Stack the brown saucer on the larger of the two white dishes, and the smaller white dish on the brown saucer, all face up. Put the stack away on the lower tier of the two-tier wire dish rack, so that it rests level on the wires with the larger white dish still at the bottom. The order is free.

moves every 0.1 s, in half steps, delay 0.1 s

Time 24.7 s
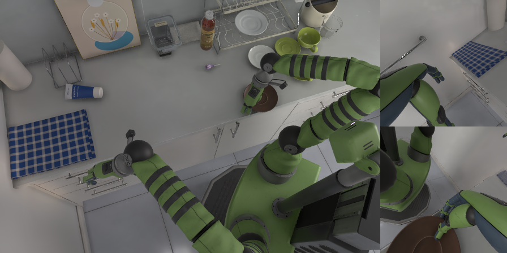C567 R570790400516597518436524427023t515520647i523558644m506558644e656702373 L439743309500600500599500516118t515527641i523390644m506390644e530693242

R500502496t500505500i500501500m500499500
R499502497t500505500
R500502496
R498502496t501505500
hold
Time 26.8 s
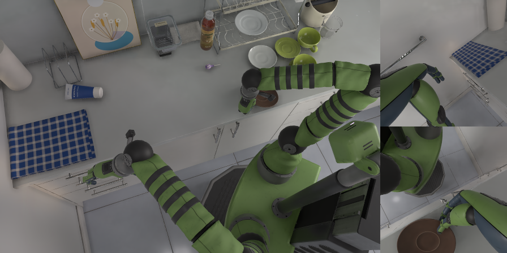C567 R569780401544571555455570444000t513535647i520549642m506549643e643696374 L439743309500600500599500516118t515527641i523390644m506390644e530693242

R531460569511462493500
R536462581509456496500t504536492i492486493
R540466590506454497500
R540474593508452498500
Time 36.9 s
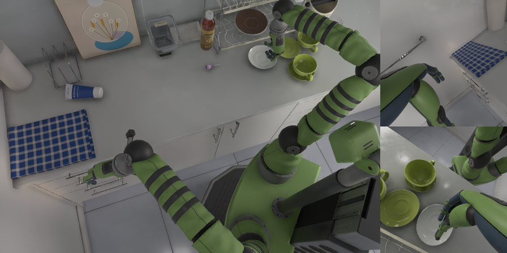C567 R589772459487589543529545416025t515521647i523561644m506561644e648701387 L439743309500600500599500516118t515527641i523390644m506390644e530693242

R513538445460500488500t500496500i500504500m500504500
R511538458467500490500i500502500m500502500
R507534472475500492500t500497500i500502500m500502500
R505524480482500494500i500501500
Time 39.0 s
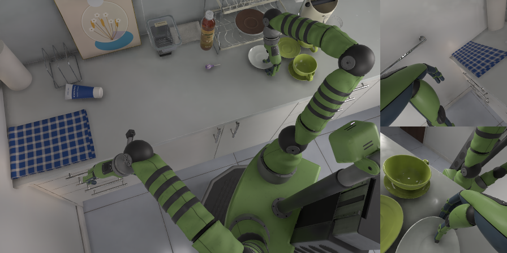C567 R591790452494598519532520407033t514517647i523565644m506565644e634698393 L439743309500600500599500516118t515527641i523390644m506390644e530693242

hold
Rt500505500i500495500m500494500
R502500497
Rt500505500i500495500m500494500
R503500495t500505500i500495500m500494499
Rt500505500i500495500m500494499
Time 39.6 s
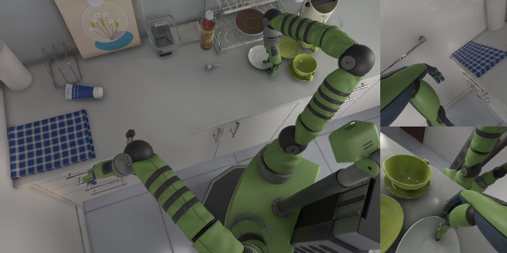C567 R591790452494598520532521407025t515520647i523560644m506559644e634698393 L439743309500600500599500516118t515527641i523390644m506390644e530693242

R502500497t500505500i500501500m500499499
R502500497i500502500
R503500495t501505500
Rt501505500
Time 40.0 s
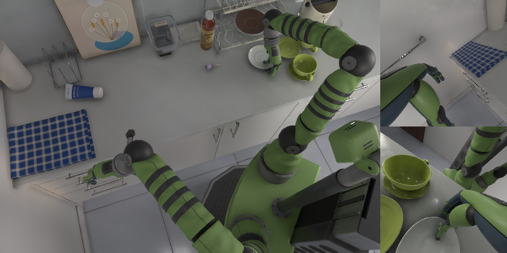C567 R591790452493598520532521407022t514522647i523559644m506558644e635698393 L439743309500600500599500516118t515527641i523390644m506390644e530693242

R503502495m500499500
R501502494t500505500
hold
R501502494
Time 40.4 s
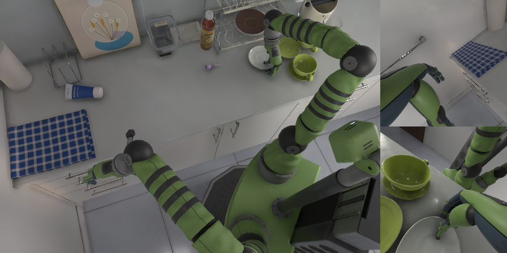C567 R592790451493598520532521408021t515523646i523559644m506559644e635699392 L439743309500600500599500516118t515527641i523390644m506390644e530693242

R503502495499500502500
R503500495503500502500t501506500i499497499m500497499
R502498492507500504500t501521500i498488496m500493497
R503492490515500506500t503536497i497481492m499488495
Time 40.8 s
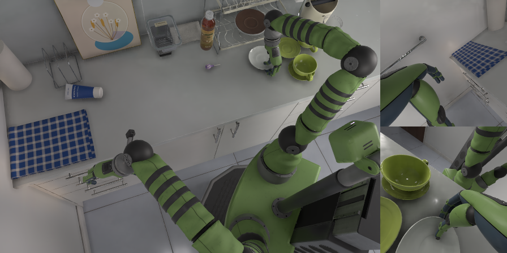C567 R592790451493597521531522408020t514523646i523559643m506558644e638699391 L439743309500600500599500516118t515527641i523390644m506390644e530693242

R504484486521500508500t503541495i497479491m499488494
R506478482531500511500t503540493i497479490m499488494
R507476481537500512500t504538493i497480491m500488494
R508474479540500514500t504536493i497480491m500487495
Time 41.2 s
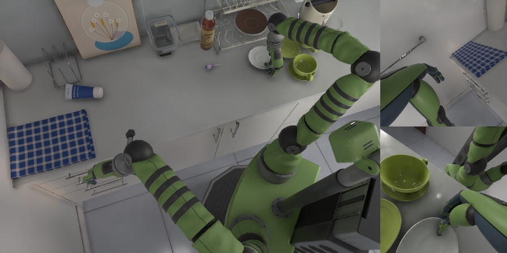C567 R592788450489594532530534411007t513532647i522554642m506555643e646701388 L439743309500600500599500516118t515527641i523390644m506390644e530693242

R508474479542500515500t505535493i497479491m500485494
R507470476540500514500
R508466475540500514500
R511454469535500511500
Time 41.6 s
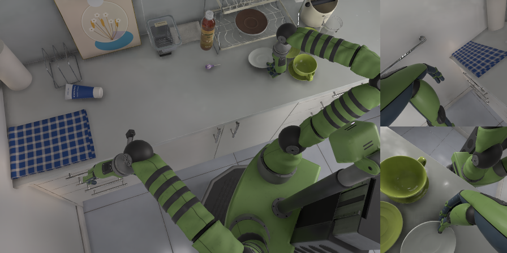C567 R593783448481581555526559423000t513536646i523549642m507552643e665708375 L439743309500600500599500516118t515527641i523390644m506390644e530693242

R515442462527500509500
R515430462518500506500t506535492m499486493
R514426471511500504500
R507432500
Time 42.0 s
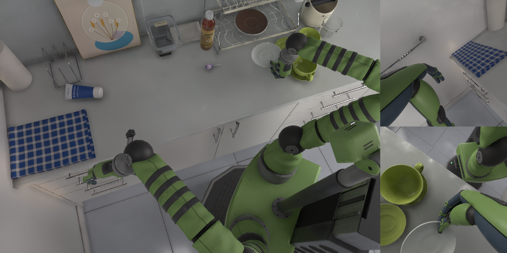C567 R595773443477571567523571433000t513536646i523549642m507552643e674714367 L439743309500600500599500516118t515527641i523390644m506390644e530693242

R497446529
R486468564
R478484585
R475496590
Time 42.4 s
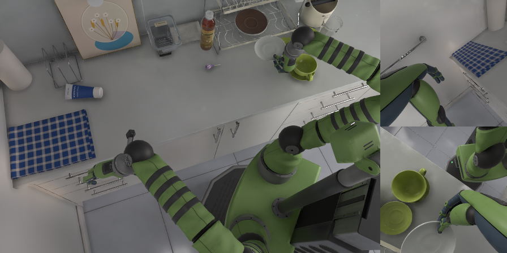C567 R594765448477570568522572434000t513537646i523549642m507552643e671711371 L439743309500600500599500516118t515527641i523390644m506390644e530693241

R476498581
R481500561
R486498540
R492498521
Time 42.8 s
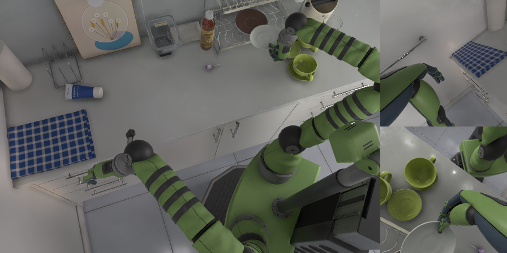C567 R591765460477570568522571434000t513537646i523549642m507552643e664708377 L439743309500600500599500516118t515527641i523390644m506390644e530693241

Rt507535492m498485493
hold
hold
hold
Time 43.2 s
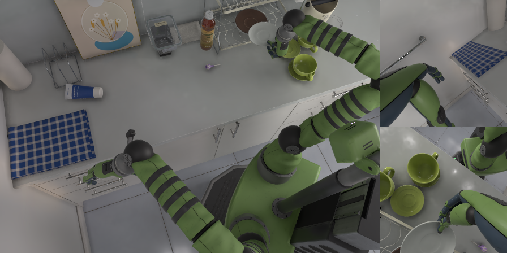C567 R589765463477570568522572434000t514536646i523550642m506552643e662707378 L439743309500600500599500516118t515527641i523390644m506390644e530693241

R499500506
R494500518501500503500
R488504540500500504500
R483506557498500508500
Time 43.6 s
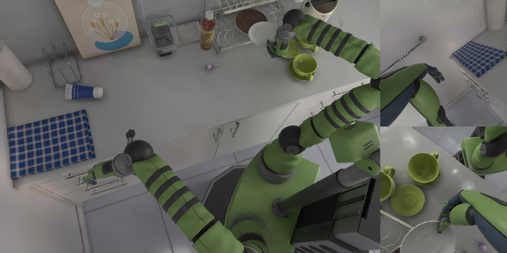C567 R589765464477570568522572434000t514536646i523550642m506551643e661706379 L439743309500600500599500516118t515527641i523390644m506390644e530693241

R478508573498502508500
R476508581497502510500
R474510584497500510500
R476510585497500510500
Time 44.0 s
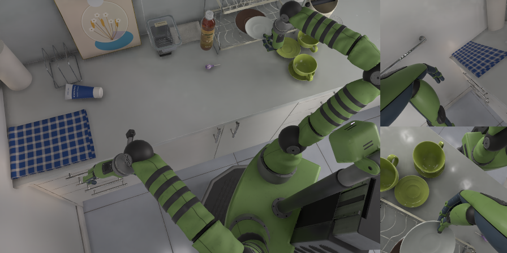C567 R586767475474570567519571432000t514536646i523550642m506551643e654704385 L439743309500600500599500516118t515527641i523390644m506390644e530693241

R477510579496500507500
R481510568493502505500
R486510547490500501500
R491510532489500498500
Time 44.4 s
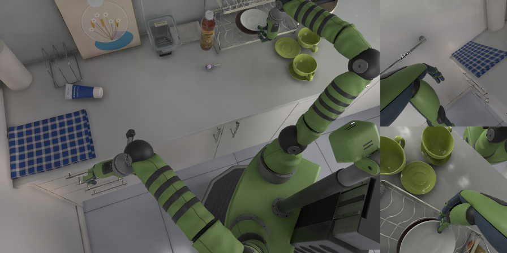C567 R581769489471572563515569429000t514536646i523550642m506551643e638700393 L439743309500600500599500516118t515527641i523390644m506390644e530693241

R495506516491500499500
R498502508494500499500
hold
R501498498
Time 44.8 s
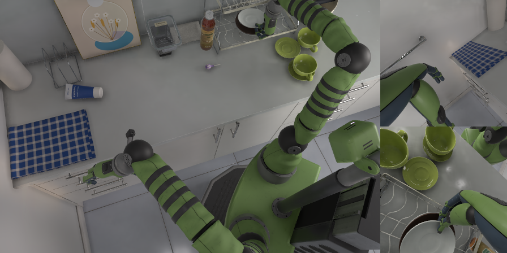C567 R580771493472575560516565426000t514536646i523550642m506551643e631699395 L439743309500600500599500516118t515527641i523390644m506390644e530693241

R501498498
hold
R501498498500500500500
hold
hold
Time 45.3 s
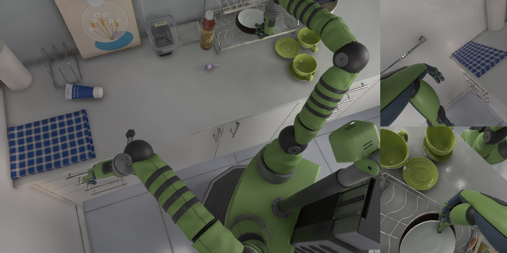C567 R580771493472576559516564425000t514536646i523550642m506551643e630698396 L439743309500600500599500516118t515527641i523390644m506390644e530693242

hold
R501496498500500500500t504518498i498490496m500493497
R500494500t500501500i500499500m500499500
R501492498t500499500i500501500m500501500
R503492495498500499500t500499500i500502500m500502500
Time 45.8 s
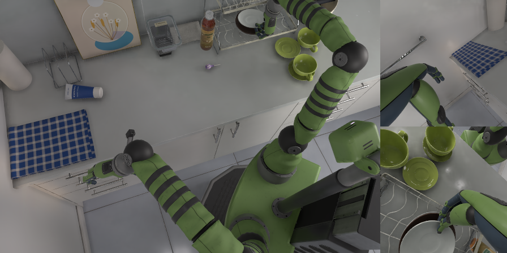C567 R580771493472576559516564425001t514535647i524550642m506552644e629698396 L439743309500600500599500516118t515527641i523390644m506390644e530693242

R505494487496500500500t500499500i500502499m500502499
R507496481494500499500t500498500i500502499m500502499
R509498473494500499500t500498500i500502499m500502499
R512496468i500502500
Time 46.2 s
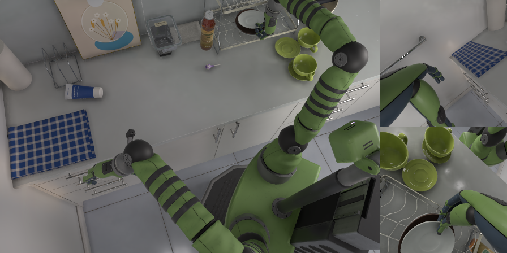C567 R581771492472577557516562424006t514533647i524553642m506555643e630698396 L439743309500600500599500516118t515527641i523390644m506390644e530693242

R512494468i500501500
R512494472498500499500
R507496481t500497500i500500501m500499500
Rt501496500m500499501
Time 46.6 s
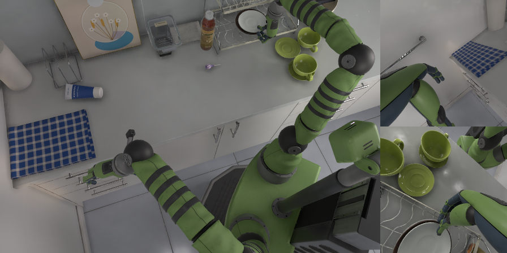C567 R582770487473578556517561423009t514532647i524555642m506556643e635699394 L439743309500600500599500516118t515527641i523390644m506390644e530693242

Rt501496500i499500502m500500501
Rt501497500i499501501
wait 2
R505490487t500497500i500502500m500501500
R511480474t500496500i500503500m500503500
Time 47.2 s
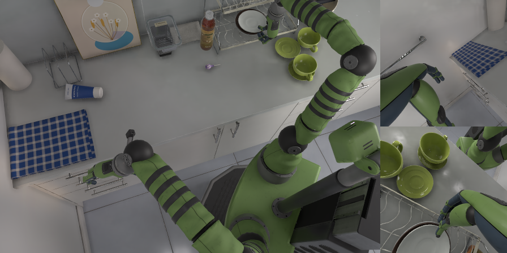C567 R583770486473579555517560422014t515527647i523556644m506556644e637699394 L439743309500600500599500516118t515527641i523390644m506390644e530693242

R516468456t500495500i500504500m500504500
R522458443t500497500
R524452435t500495500i500505500m500505500
R525450429t500497500i500503500m500503500
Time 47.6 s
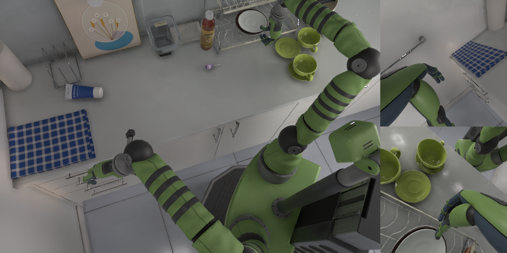C567 R584766480473579555517561422022t515522647i523560643m507560644e644701391 L439743309500600500599500516118t515527641i523390644m506390644e530693242

R525450429t500494500i500506500m500506500
R525450429t500497500i500502500m500502500
R524450428t500493500i500506501m500506500
R523452430t500497500i500502500m500502500
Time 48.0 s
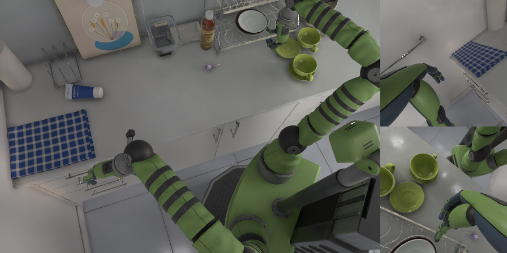C567 R589757468473579556517561422033t515517647i523565644m507565644e657705384 L439743309500600500599500516118t515527641i523390644m506390644e530693242

R521458440t500494500i500505500m500505500
R516466454
R510480471
hold
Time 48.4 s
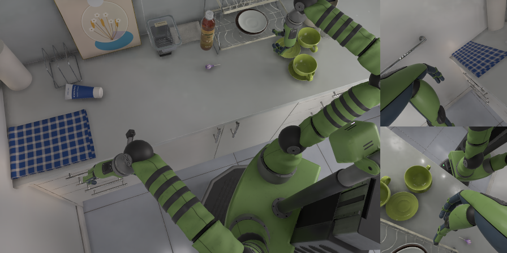C567 R592751458473579556517561422044t515511647i523570644m507570644e663708380 L439743309500600500599500516118t515527641i523390644m506390644e530693242

hold
hold
hold
hold
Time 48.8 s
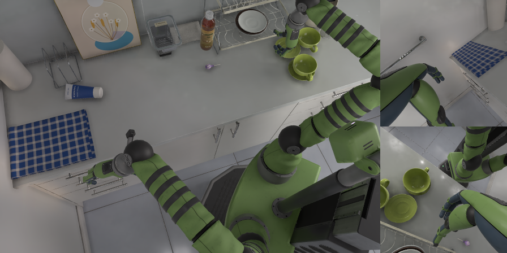C567 R592750457473579555517560422045t515510647i523571644m507571644e663708380 L439743309500600500599500516118t515527641i523390644m506390644e530693242

hold
hold
hold
hold
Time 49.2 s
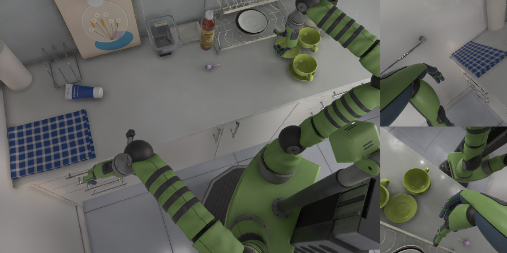C567 R592750457473579555517560422045t515510647i523571644m507571644e663708380 L439743309500600500599500516118t515527641i523390644m506390644e530693242

hold
hold
hold
hold
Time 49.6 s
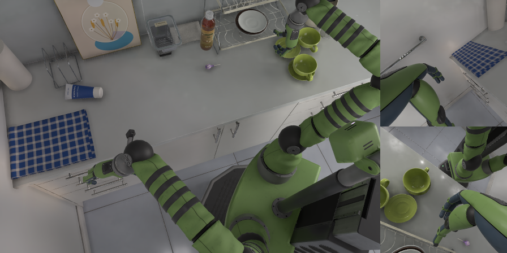C567 R592750457473579555517560422045t515510647i523571644m507571644e663708380 L439743309500600500599500516118t515527641i523390644m506390644e530693242

done
